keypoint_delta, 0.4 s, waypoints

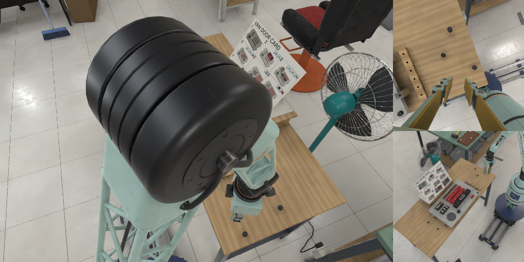R 151 923 278, -1 100 3, -14 2 -99, 40. Base. Camera 1036, 0 82 57, 100 0 0

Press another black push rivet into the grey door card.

R537517438489502495517499494 B500500500
